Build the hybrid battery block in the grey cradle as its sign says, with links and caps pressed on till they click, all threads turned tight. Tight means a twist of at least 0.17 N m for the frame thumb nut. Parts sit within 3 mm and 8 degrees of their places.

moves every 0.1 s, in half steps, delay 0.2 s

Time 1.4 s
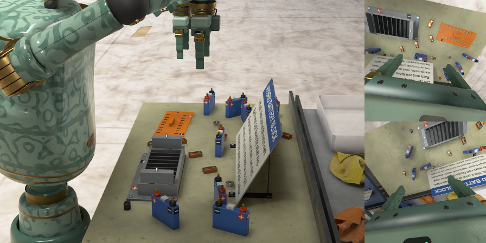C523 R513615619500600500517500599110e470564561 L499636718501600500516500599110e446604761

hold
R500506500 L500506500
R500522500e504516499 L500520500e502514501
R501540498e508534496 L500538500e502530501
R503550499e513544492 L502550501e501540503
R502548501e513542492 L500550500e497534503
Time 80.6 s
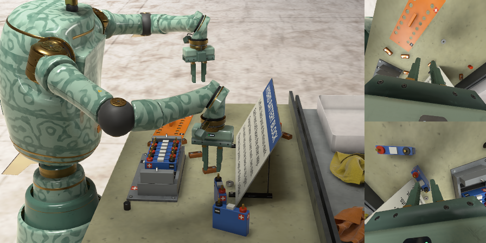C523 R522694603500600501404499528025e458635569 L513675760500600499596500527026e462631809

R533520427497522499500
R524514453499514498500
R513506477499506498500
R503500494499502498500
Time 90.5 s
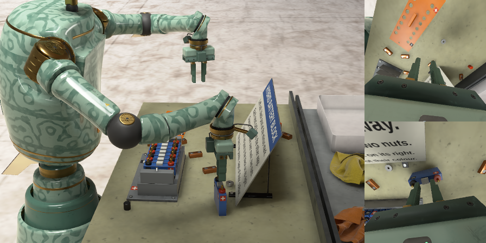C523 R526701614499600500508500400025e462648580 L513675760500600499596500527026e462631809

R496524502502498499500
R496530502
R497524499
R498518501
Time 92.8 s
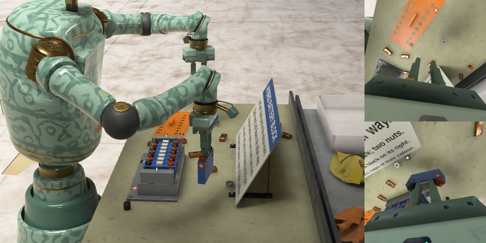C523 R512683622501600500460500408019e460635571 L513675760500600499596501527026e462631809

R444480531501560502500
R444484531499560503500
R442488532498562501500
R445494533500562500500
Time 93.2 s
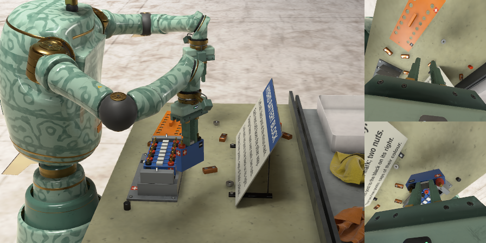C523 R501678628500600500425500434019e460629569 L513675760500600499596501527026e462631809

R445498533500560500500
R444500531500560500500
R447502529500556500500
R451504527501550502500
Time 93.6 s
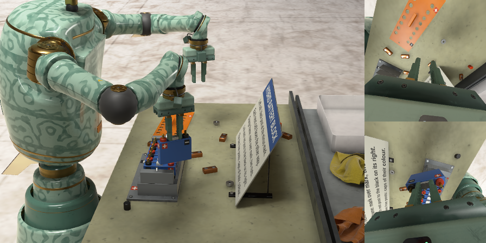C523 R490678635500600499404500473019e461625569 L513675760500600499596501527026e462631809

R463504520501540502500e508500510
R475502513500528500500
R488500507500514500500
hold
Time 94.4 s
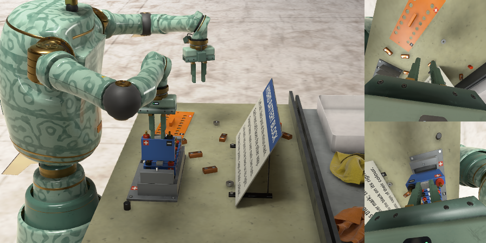C523 R480680641499600499400500510019e462624571 L513675760500600499596500527026e462631809

R495538496502500499500
R498554496
R499556498
R498546501
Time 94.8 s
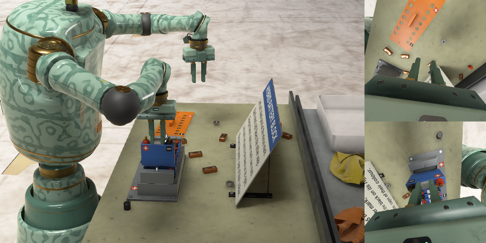C523 R480688640500600500400500510019e461630570 L513675760500600499596500527026e462631809

R498536501
R498534501
R499536498
R499536498
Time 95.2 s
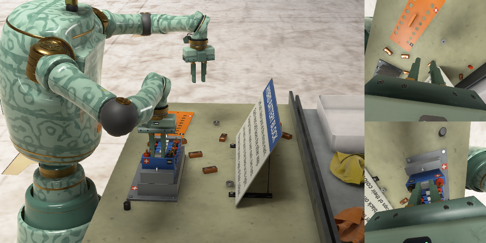C523 R480697640500600500400500510020e460636571 L513675760500600499596500527026e462631809

R498532501
R498524501
R498514501
R500504500
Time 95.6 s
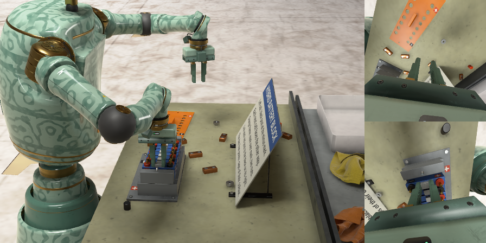C523 R480705640500600500400500509019e458641572 L513675760500600499596500527026e462631809

hold
hold
R500502500500500500510 L488508507500506500510
R500498500500500500506 L475522516500514500500
R499478498 L458544528500522500500
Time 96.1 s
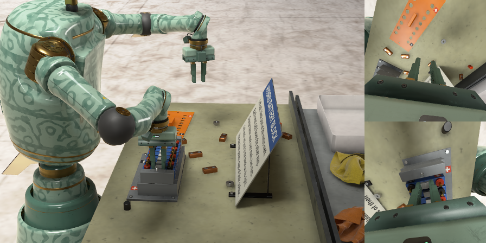C523 R480706640500600500400500509019e458641572 L513675760500600499596500527028e461631809

R504454486 L445566537500530500500
R514440456 L435578545500534500500
R526438422500498500500 L433580544499536498500
R534440399 L437576539499534498500
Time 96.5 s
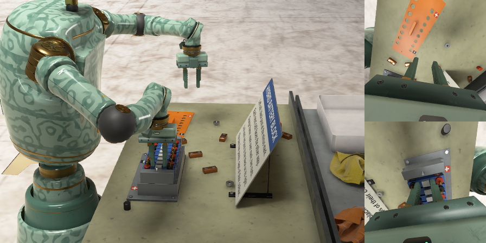C523 R480700638500600500400500509025e457636568 L504686766499600500600501509036e449632816

R536444391 L444568535500530500500
R540446389 L457552530500524500500
R540448389500498500500 L472534520500516500500
R536450396 L487514509
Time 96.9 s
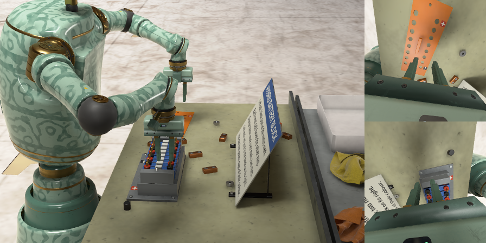C523 R488687617500600501400500509025e444626557 L491701774500600500599500486036e438627820

R532454405 L495504503502502499500
R525466429
R517476452 L500500500500500500500
R510488476
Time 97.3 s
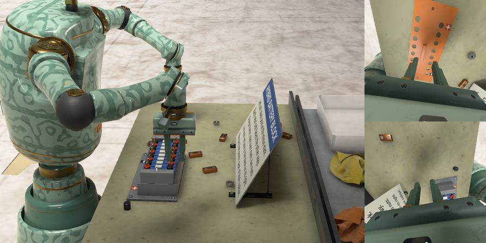C523 R495677596500600501400500508025e436622553 L489705776500600500598500481036e437627821

R502496492
hold
hold
R500500500500498500500
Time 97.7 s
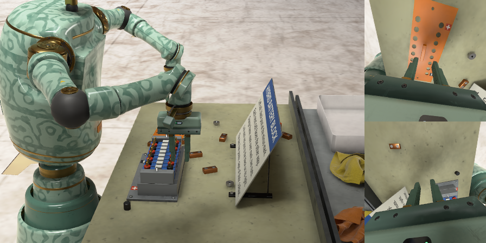C523 R497675592500600501400500508025e435621552 L489705776500600500598500481036e437627820

L497502499
L496522500
R498498501 L494544501
L491558500500498500500
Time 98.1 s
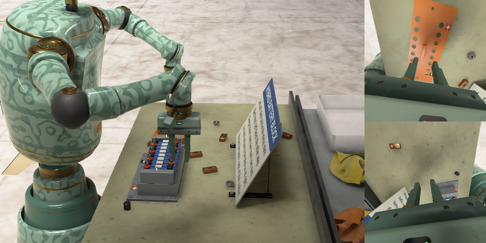C523 R497675592500600501400500507025e435621552 L489705776500600500598500481036e437627820

L491560500
L493556499
L496546500
L498530501
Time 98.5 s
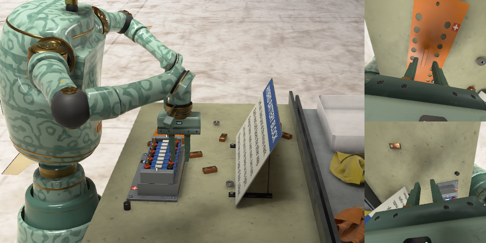C523 R497675592500600501400500507025e435621552 L487717776500600500598500482036e438633819

L498516501
hold
hold
hold
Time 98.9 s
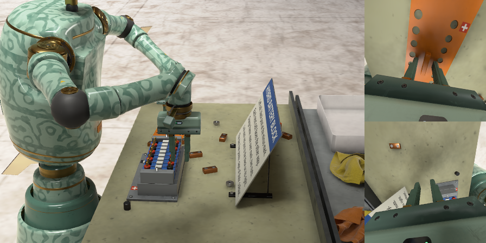C523 R497675592500600501400500507025e435621552 L487723776500600500598500482036e439635818

L500500500500500500464
hold
hold
L500498500
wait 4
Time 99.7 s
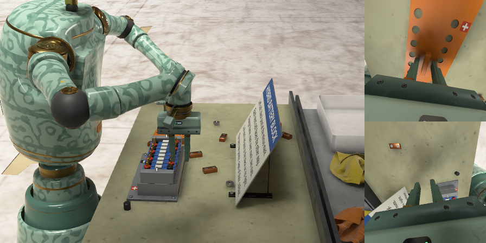C523 R497675592500600501400500507025e435621552 L487723776500600500598500482011e439636818

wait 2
L498478496500504500500
L498456488500510500500
L499446464500528500500
L499452444500546500500
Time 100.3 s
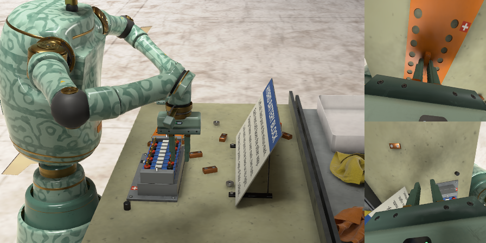C523 R497675592500600501400500507025e435621552 L487720776500600500598500480011e439634819

L498456430499556498500
L496460427497558499500
L495464425500558500500
L495466425500558500500
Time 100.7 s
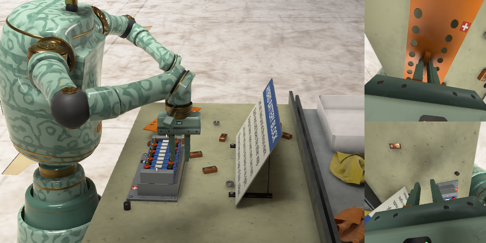C523 R497675592500600501400500507025e435621552 L487711764500600500586500449011e443637817

L495468425500558500500
L495468425497558499500
L495470425499560498500
L495470425500560500500
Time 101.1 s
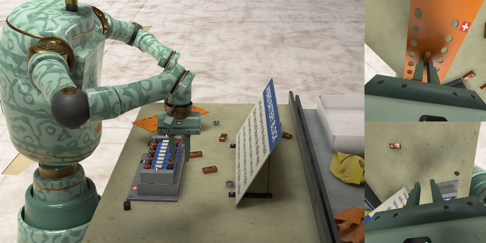C523 R497675592500600501400500507025e435621552 L486704748500600500557500418011e453644810

L496474427500558500500
L497474424498558501500
L495476425497558499500
L496478427499558498500
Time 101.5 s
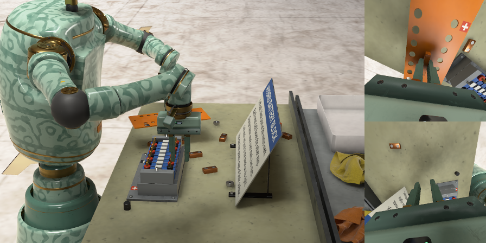C523 R497675592500600501400500507025e436621552 L485699732500600500517500401011e465649799

L496480427499558498500
L495480425500558500500
L494482426500558500500
L494484426497558499500
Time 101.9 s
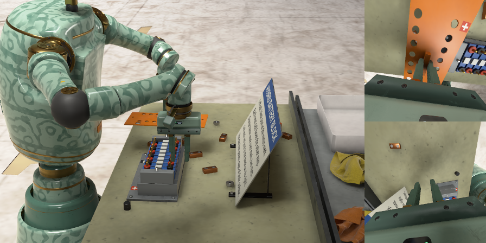C523 R497675592500600501400500507025e436621552 L485694717500600500474500403011e476651785

L495486425497558499500
L496486427499558498500
L496488427499558498500
L495490425500558500500e516514421
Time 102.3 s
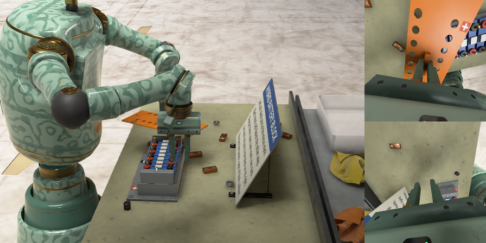C523 R497675592500600501400500507025e435621552 L484691701500600500436500423011e484652769

L495490425498558501500
L495492425497558499500
L495494425499558498500
L494498426499558498500e503502426
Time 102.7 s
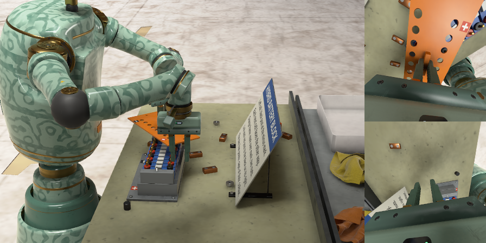C523 R497675592500600501400500507025e436621552 L484690685499600500410499457011e486655752

L496504429497554499500e495506432
L496514438497548499500e489512442
L498524458499534498500e489514463
L499530478499518498500e486518483
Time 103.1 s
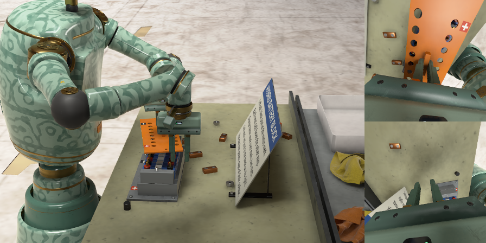C523 R497675592500600501400500507025e436621552 L483690670499600500400499496011e485656737

L500520491498506501500
hold
L498500501
hold
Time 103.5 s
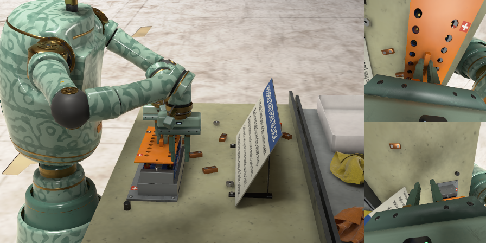C523 R497675592500600501400500507025e435621552 L483695665500600499400500509011e483659735

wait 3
L499498503
hold
L498498501
hold
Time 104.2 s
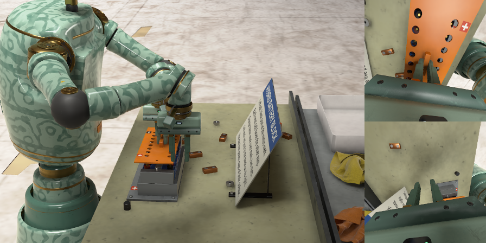C523 R497675592500600501400500507025e435621552 L483695665500600499400500509011e483659735

hold
L500500500
L499504498502500499500
L499508498
L499508498502500499500
L499508498502500499500
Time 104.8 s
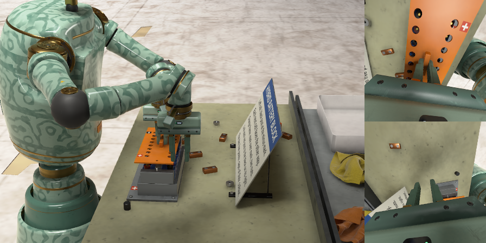C523 R497675592500600501400500507025e435621552 L483696665500600500400500509011e483659735

L499508498
L497508499
L497508499
L498510501
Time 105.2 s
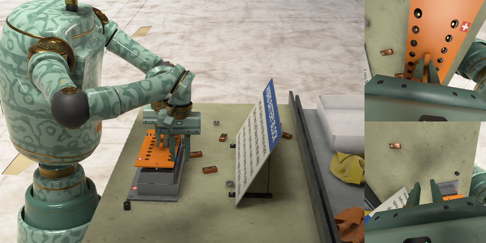C523 R497675592500600501400500507025e435621552 L483698665500600501400500509011e482660734

L500510500
L500508500
L500508500
L500508500
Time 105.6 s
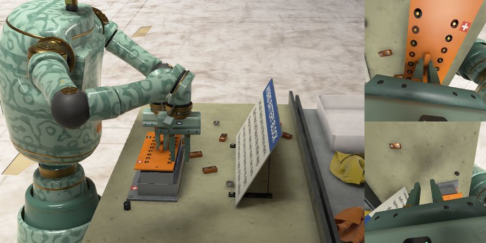C523 R497675592500600501400500507025e435621552 L483701665500600501400500509011e481662734

L498510501
L498508501
hold
L500498500
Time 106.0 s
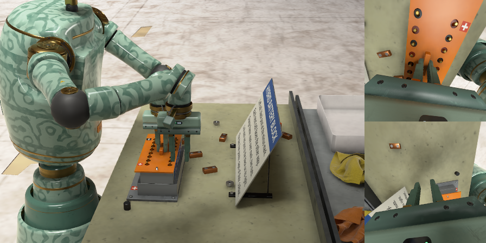C523 R497675592500600501400500507025e435621552 L483702665501600501400500509011e480663734

hold
hold
hold
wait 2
L498500501499500498510
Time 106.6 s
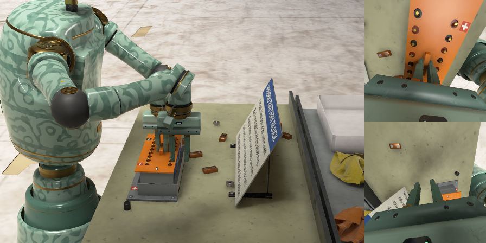C523 R497675592500600501400500507025e435621552 L483702665500600501400500509011e481663734

hold
hold
hold
L501486502
L500462504
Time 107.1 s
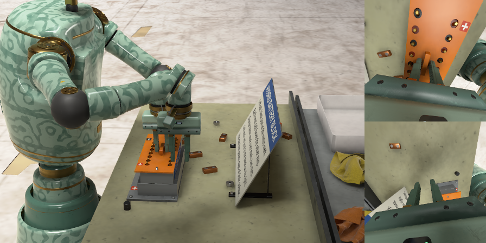C523 R497675592500600501400500507025e435621552 L482702665501600501400501509021e480663734

L509448525500490500520
L526448559501472502500
L541468592501456502500
L549494610501448502500e505488609
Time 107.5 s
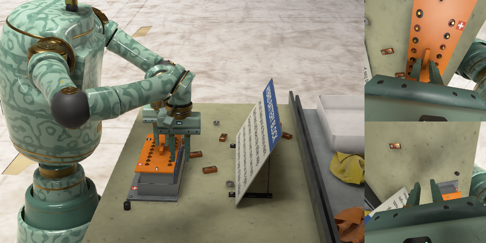C523 R497675591500600501400500507025e435621552 L484694668501600501400501504036e486655740

L552516615500444500500
L553526617500444500500
L552530615500444500500
L554530614501444502500
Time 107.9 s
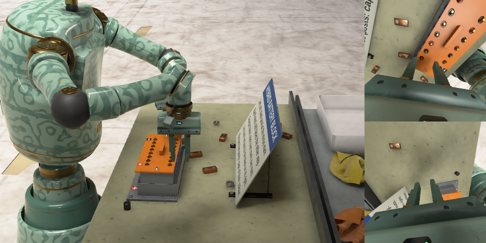C523 R497675592500600501400500507025e435621552 L494694691501600500406501466041e485654763

L554530614500444500500e454508587
L554530614500444500500
L552532615500444500500
L552530615500446500500
